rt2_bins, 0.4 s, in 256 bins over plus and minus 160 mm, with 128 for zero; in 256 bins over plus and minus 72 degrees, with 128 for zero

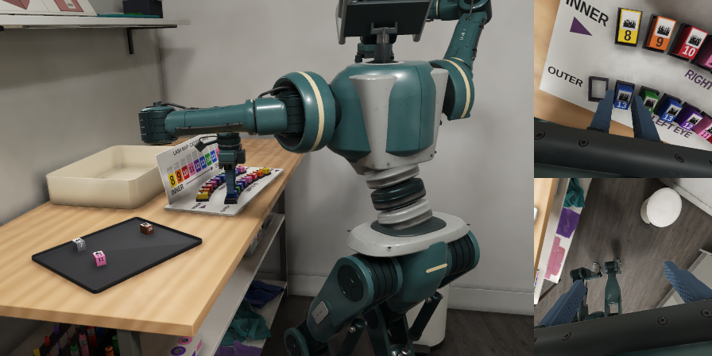R 416 -296 1136, 0 0 -100, 0 -100 0, 110. L 391 249 866, 0 0 -100, 85 -53 0, 25. Base. Camera -886 775 1314, 85 -43 -29, -46 -89 -4

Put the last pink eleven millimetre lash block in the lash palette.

0 128 128 128 128 128 128 0 112 157 154 128 128 128 182 128 128 128
